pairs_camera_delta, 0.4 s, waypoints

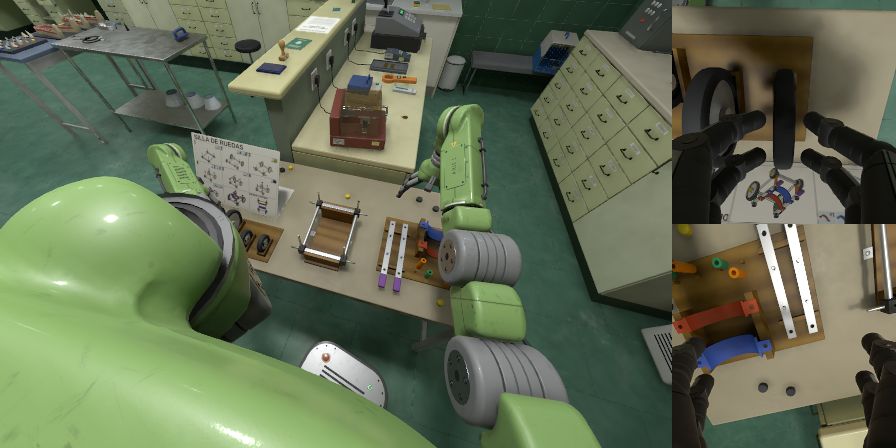R 276 -77 707, 0 57 82, -86 -42 29, 126, tips 18 -74 147, 18 74 147, -18 74 147, -18 -74 147. L -489 -50 860, 0 56 83, -96 -23 16, 31, tips 18 23 147, 18 -23 146, -18 -24 146, -18 23 147. Base. Head 30 55. Camera 793, 0 -56 -83

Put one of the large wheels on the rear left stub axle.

R: position x=+0 y=+0 z=+0 rotation rx=+0.1 ry=+0.0 rz=+0.0 | L: position x=+0 y=+0 z=+0 rotation rx=+0.1 ry=-0.8 rz=-0.2 grip=-12 thumb thumb_x=+0 thumb_y=-8 thumb_z=+0 index index_x=+0 index_y=+8 index_z=+0 middle middle_x=+0 middle_y=+8 middle_z=+0 ring ring_x=+0 ring_y=-8 ring_z=+0 | base forward=+0 left=+0 turn_left=+0.0
